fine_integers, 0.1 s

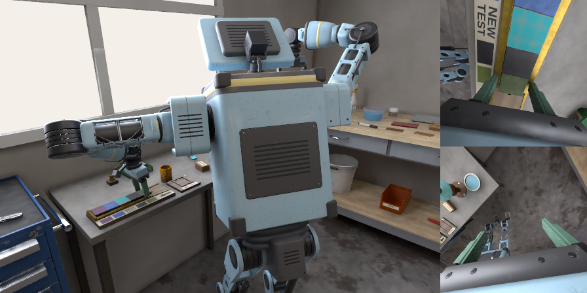R 398 -312 416, 0 0 -100, 0 -100 0, 110. L 244 420 37, 7 -13 -99, 86 50 -1, 62. Base. Camera -817 361 584, 91 -24 -34, -26 -97 -3
39761,-31159,41568,-31408,18,-16,11000,24389,41980,3670,15012,26127,-1211,6221,0,0,0

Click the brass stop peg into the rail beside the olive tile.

39760,-31186,41572,-31407,17,-19,11000,24374,41883,3769,15020,26127,-1191,6221,2,-4,-2
